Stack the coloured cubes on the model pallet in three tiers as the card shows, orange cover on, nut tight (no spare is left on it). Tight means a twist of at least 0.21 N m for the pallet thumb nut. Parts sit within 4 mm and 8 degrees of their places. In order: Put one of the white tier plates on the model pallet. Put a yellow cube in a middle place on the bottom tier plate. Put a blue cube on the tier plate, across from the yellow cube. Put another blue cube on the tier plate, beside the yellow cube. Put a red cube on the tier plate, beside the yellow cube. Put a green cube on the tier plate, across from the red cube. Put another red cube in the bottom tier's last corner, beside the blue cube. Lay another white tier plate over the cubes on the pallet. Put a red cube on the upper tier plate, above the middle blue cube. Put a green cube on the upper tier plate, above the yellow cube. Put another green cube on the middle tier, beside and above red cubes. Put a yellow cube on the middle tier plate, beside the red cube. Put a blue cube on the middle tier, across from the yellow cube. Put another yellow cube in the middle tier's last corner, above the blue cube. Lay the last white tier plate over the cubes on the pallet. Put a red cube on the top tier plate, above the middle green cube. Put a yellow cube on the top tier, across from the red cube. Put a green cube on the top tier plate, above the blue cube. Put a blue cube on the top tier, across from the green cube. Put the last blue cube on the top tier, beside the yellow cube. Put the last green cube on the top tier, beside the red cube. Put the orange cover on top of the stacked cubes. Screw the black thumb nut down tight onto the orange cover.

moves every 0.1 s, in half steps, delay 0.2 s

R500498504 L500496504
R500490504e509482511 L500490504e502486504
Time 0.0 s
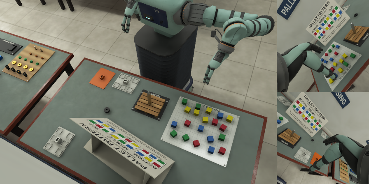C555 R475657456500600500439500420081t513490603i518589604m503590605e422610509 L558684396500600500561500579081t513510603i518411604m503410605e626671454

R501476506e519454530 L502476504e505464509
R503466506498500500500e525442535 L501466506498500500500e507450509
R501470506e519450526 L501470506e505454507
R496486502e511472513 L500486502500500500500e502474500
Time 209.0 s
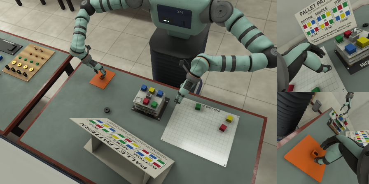C555 R414739452500600500586500450038t512513605i518564605m503564605e403678531 L526721392469594512538501592038t512486605i517435606m504435606e621675407

L589548497
L573546497502496502500
L548540499
L526530499
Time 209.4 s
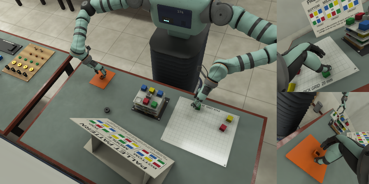C555 R414740453501600500587499451038t512513605i518564605m503564605e403679531 L547732390466593512535501594038t512486605i517435606m504435606e639669419

L512516499
hold
R500496502
hold
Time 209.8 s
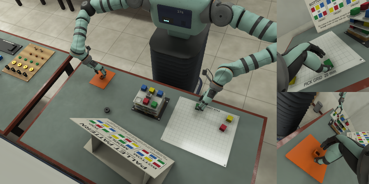C555 R414740452500600500587500451038t512513605i518564605m503564605e403679531 L552738390465593512534500594038t512486605i517435606m504435606e642669423

hold
hold
L500498502
hold
L500496502500500502500
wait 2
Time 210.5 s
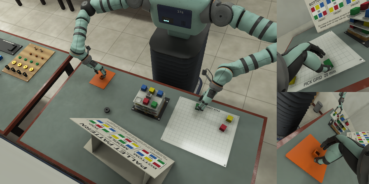C555 R414740452500600500587500451038t512513605i518564605m503564605e403679531 L552738390466593512534500594038t512486605i517435606m504435606e642669423

L500512502t500496500i500503500m500503500
L500524502t500493500i500509500m500509500
L502526502502498500500i500511500m500506500
L502522502t500495500i500506500m500506500
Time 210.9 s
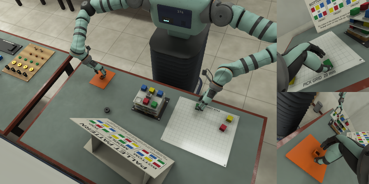C555 R414740453500600500587500451038t512513605i518564605m503564605e403679531 L551739390465593512534501594037t512486605i517435606m504436606e642670423

L502512502500500500500t500496500i500504500m500505500e494508495
L502502500t500499499m500501499
Lt501485496i500512497m500504498
Lt503472489i499519492m500508496
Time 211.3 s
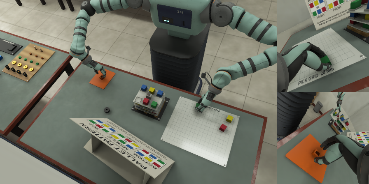C555 R414740452500600500587500451038t512513605i518564605m503564605e403679531 L552744390465593513534500594023t513480605i517444606m504444606e641674423

L500494502t504469487i499521491m500510496
L500490502t504470488m500510496
L502474502t503472489
L498454502t503475490i501519493m500508497
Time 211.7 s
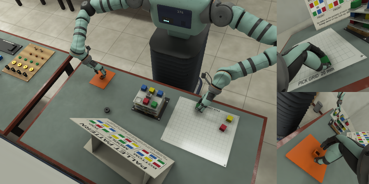C555 R414740452500600500587500451038t512513605i518564605m503564605e403679531 L551744390465593513534500594019t512477604i516446605m503445605e641673423

L482434500500502500500t502477492i501517494m501507498
L464424500t502480493i501515495m501506498
L440426498500504500500t501483495i500513496m501505499
L420434498500506500500t501485495i500512496
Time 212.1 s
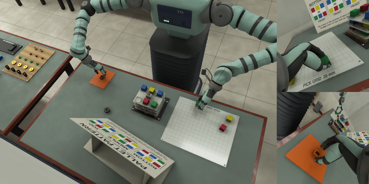C555 R414740453500600500587500451038t512513605i518564605m503564605e403679531 L550735390465593513534500594019t513478604i517446605m503445605e641668422

L408444497t501486496i500511496m500504498
L404452496500504500500t501487497i500510497m500504498
L402458498t501487497e409522443
L400462498498504502500t501485496i500510497
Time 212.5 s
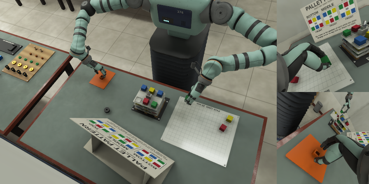C555 R414740452500600500587500451038t512513605i518564605m503564605e403679531 L530719389466593514537499593020t512478604i518446605m504445605e626672409

L398466500498504502500t502483495i499511496m500505499
L397470502500504502500t502482495i499512496
L397474504500504502500t502481495i499513496
L399482508500504502500t502481494
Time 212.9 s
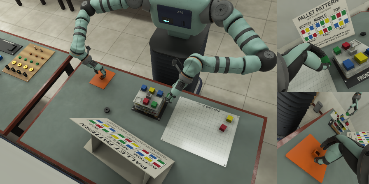C555 R414740452500600500587500451038t512513605i518564605m503564605e403679531 L510713388466593515540500592020t512478604i518446605m504445605e609674401

L404496516498504502500t502482495
L413510523498504502500t502483495i499512496
L429530527t502485496i499511496
L445546527500502502500t502486496m500504498
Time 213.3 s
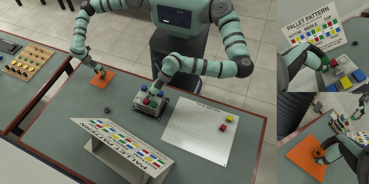C555 R414740452500600500587500451038t512513605i518564605m503564605e403679531 L487709390467593516543499590020t512478604i518446606m504445605e586676397

L470546517t501487497i500510497
L489536507
L500520502t501485496
hold
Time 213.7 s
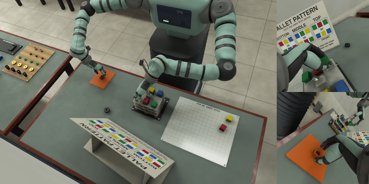C555 R414740453501600500587500451038t512513605i518564605m503564605e403679531 L474718395467593517545499589020t513478604i517446605m504445605e573682398

hold
hold
Lt502484496i500511497
Lt502484495
L506496501
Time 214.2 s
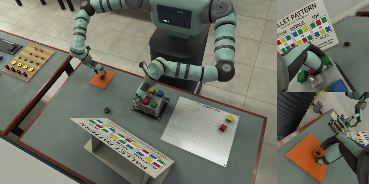C555 R414740453501600500587500451038t512513605i518564605m503564605e403679531 L473721395467593517545500589020t512479604i518446605m504445605e573684399

Lt502485496
hold
L502498500
hold
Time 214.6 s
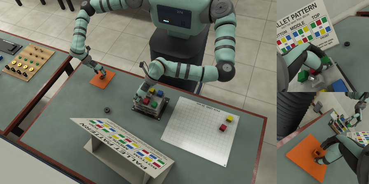C555 R414740453501600500587499451038t512513605i518564605m503564605e403679531 L474721395467593517545500589020t512478604i518446606m504444605e573684399

hold
L502500500502494502500
L502502498506490505500
L502504498t502486496i499510496m500504499
L502506500502498500500
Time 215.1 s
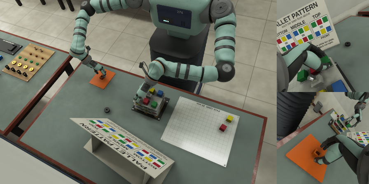C555 R414740453501600500587500451038t512513605i518564605m503564605e403679531 L473721395465592517542499591020t512478604i518446606m504444605e573685399

L502506502500498500500
L502504502t503484495i499511496
Lt503481494i499513495m500505498
L504498500t503480493i499514495m500506498
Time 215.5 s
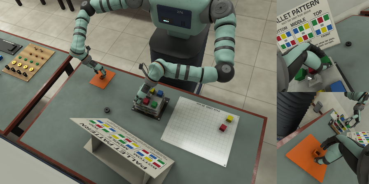C555 R414740453501600500587500451038t512513605i518564605m503564605e403679531 L473723395464592518540498592020t513478604i518446605m504445605e573686400

Lt502479493i499515495
hold
R504498500t500504500i500497500m500497500 L502498502t502484495i499512496m500505498
R504510498500500502500t500510500i500491500m500492500 Lt501494499i500504499m500502500
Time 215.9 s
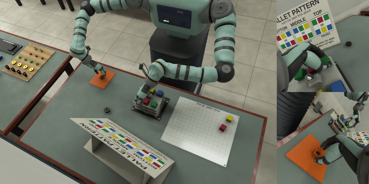C555 R414740453501600500587500451038t512513605i518564605m503564605e403679531 L473723395464592517540498592020t513478604i518446605m504445605e573687400

R506520499t500513500i500488500m500488500 Lt500501500i500499500m500499500
R506520501t500507500i500493500m500493500 Lt500501500
R504514500t501512497i500493498m501496499 Lt500502500i500498500m500498500
R502506500t503526489i499483493m501491496 L504494500t500502500i500498500m500497500
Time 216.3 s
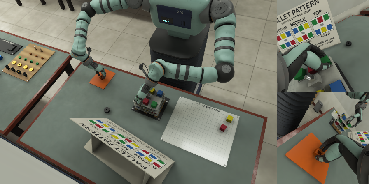C555 R415744452500600500587500451020t513523605i518555606m503556605e404680531 L473724395464592517540498592023t513480604i518445606m504444605e573687400

R502502500t505538479i499475488m501486494 L504488500t500505500i500493500m500494500
Rt505538477i499473486m500485493 L502474500t500506500i500492500m500493500
R502498502 L506458499500502500500t500504500e501470492
Rt505536478i499474487m500486494 L521446492498506498500
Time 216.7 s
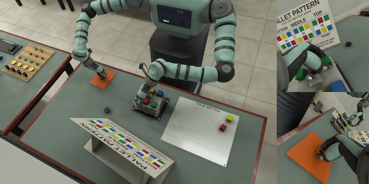C555 R415745452500600500587500451013t513528604i517553605m504553604e404682530 L474722395464592518540498592030t513483604i518440606m504440605e573686400

Rt505534481i499476489m501487495 L540442482497510494500
Rt504531483i499478490m501488495 L563448470495512493500
R502498500t504528486i499480492m501489496 L580460460495514493500
R502494500t503526488i499482493m501490496 L589474455495514491500
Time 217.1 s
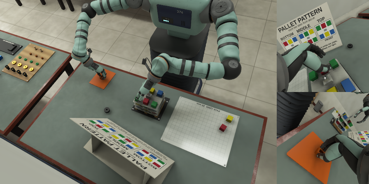C555 R415745452500600500587500451013t513528604i518553605m503553605e404682530 L480711392468593517545499589038t513486604i518436606m504436605e577678397

R502490500t503524489i499483493m501491496 L593484453495514491500
R506476499500504502500t502522491i500483494 L595488451495516491500
R513460493500508502500t502521491i500484494m501492496 L595492451495516491500
R528452481500518500500t502521492m501492497 L593494453495514493500
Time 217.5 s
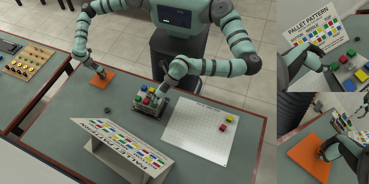C555 R415744452500600500587500451013t513528604i517553605m503553605e404682530 L499706381475595516555500584038t513486604i518435606m504435605e596672397

R543450470500528500500i499485494 L593496451493514491500
R550452463500532500500t502523491 L593496451493514491500
R550458461498534498500e496480481 L591496453495514491500
R548464463498532498500 L585498456495514491500
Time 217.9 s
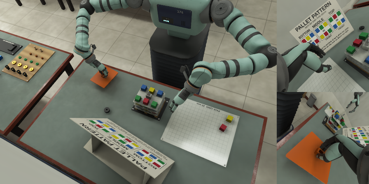C555 R422734447499600500577501437014t513527604i518552605m504553605e403676531 L520706370483598514564501577038t513486604i518435606m504435605e613669402

R546466466500528500500t503524490i500484494 L574498463495512493500
R543470468500526500500 L553498473496508496500
R541472470498526498500 L536500484498506496500
R539474472498524498500 L519498492
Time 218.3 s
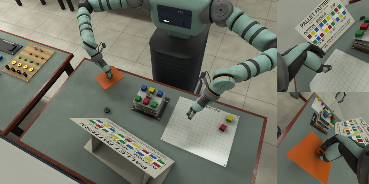C555 R432727438499600501560501420013t512527604i517552605m504553605e402672527 L538706361488599511571500570038t513486604i518435606m504435605e624665407

R537474472498524500500
R539474472498524500500
R539474472500524500500
R539474470500524500500
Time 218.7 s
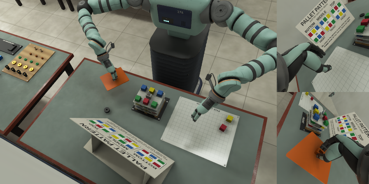C555 R441722431499600500544500410013t512527604i517552605m504553605e402672520 L541706359490599511572499569038t513486604i518435606m504435605e626665409

R541474470498524500500
R541474470498526500500
R543474468500526500500
R545474468500526500500
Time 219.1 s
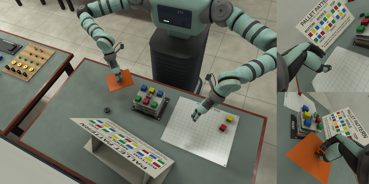C555 R451716423499600500524500403013t512527604i517552605m504553605e404672507 L541706359490599511572499569038t513486604i518435606m504435605e626665409

R548474467500528500500
R550472465500530500500
R552472463498530500500
R556474463498532500500
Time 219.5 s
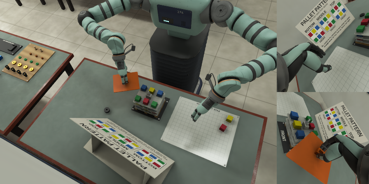C555 R460712416499600501505501400013t512527604i517552605m504553605e407672496 L541706359490599511572499569038t513486604i518435606m504435605e626665409

R558474462498534500500
R560478462500534500500
R564484462500534500500
R562492468498532500500t503523491i500485494m500492496
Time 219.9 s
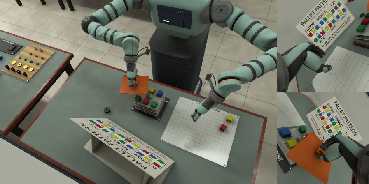C555 R472707407499600500480500402013t512527604i517552605m504553605e416668478 L542706359490599511572499569038t513486604i518435606m504435605e626665409

R555502475498528500500
R542508482498520500500
R529508491498510500500
R512504497t504524490m500491496
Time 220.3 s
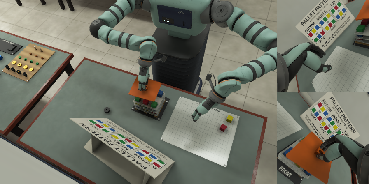C555 R485707399499600500458500409013t513527604i519552605m504553605e431664463 L542706359490599511572499569038t513486604i518435606m504435605e626665409

R502498502500502498500
hold
hold
Rt503525489i498484493
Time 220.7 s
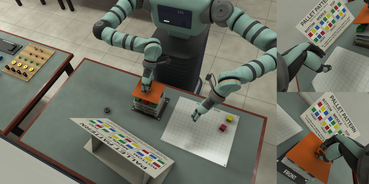C555 R488708398500600500455500411013t513527604i519552605m504553605e435664460 L542706359490599511572499569038t513486604i518435606m504435605e626665409

hold
L498496504
R498496504 L495496506
Rt503526488i500483493
R498498504i500482493m500491496
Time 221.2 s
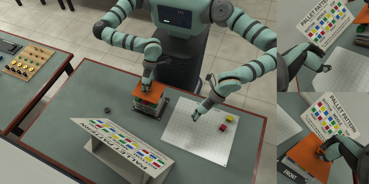C555 R488708398500600500455500411013t513527604i517552605m504553604e435664460 L542706359490599511572499569038t513486604i518435606m504435605e626665409

hold
Ri498483493
R500498502498500502500
R500500500
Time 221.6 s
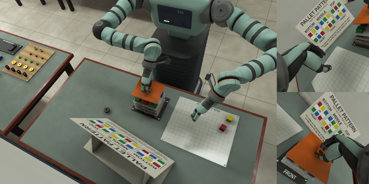C555 R488708398500600500455500411013t513527604i519552605m504553604e435664460 L541706359490599511572499569038t513486604i518435606m504435605e626665408

R500504500t503525489
R500508502498498500500
R500512504
R500516504
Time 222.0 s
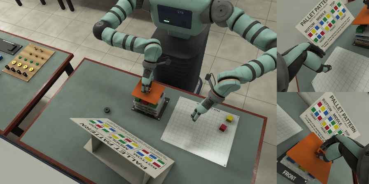C555 R488709398499600500455499411013t513527604i517552605m503553604e435664460 L541706359490599511572499569038t513486604i518435606m504435605e626665408

R500516502
R500516502t503524490m500492497
R500516504
R498516504
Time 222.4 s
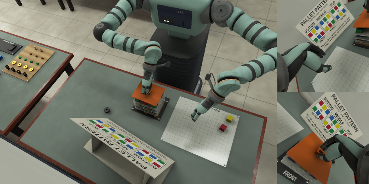C555 R488713398499600499456499410013t513527604i517552605m503553604e435667460 L541706359490599511572499569038t513486604i518435606m504435605e626665408

R498510502500502500500
R500506502500504500500t502524490i500484494
R500504502500506500500
R498502502500508500500t502523491
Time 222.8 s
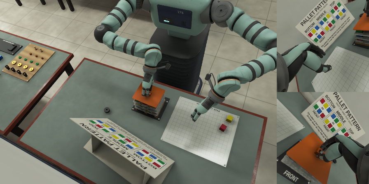C555 R488717398499600499455499410013t513527604i517552605m503553605e435670460 L541706359490599511572499569038t513486604i518435606m504435605e626665408

Ri499485494
hold
hold
R500502502t501512497i500493498m500496499
